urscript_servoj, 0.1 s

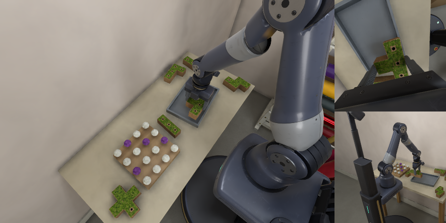R joints 16 38 107 1 35 -111, 414 -97 104, 0 1 -100, -100 -7 0, 78. Torso joints 540. Base. Camera 228 332 770, 33 -40 -86, -78 -63 -1
servoj([0.2757, 0.6634, 1.8694, 0.0228, 0.6162, -1.9370])
rq_move(74)
set_torso([0.540])
set_base([0.000, 0.000, 0.0000])

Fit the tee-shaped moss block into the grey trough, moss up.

servoj([0.3065, 0.7168, 1.8741, 0.0035, 0.5578, -2.0072])
rq_move(97)
set_base([0.000, 0.000, 0.0001])
